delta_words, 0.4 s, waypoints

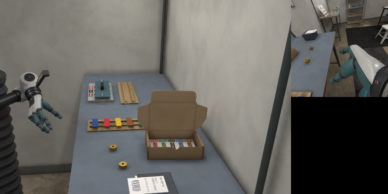R -355 556 1080, 70 71 -11, -13 -2 -99, 96, tips 15 -12 123, 23 101 126, 6 106 125, -10 40 66, -21 39 59. Base. Camera 652, 1 37 93, 100 -3 0

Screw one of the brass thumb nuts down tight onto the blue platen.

R right 0 tipaway 0t500500500i500504499m500500500r500500500l500500500 B471486490
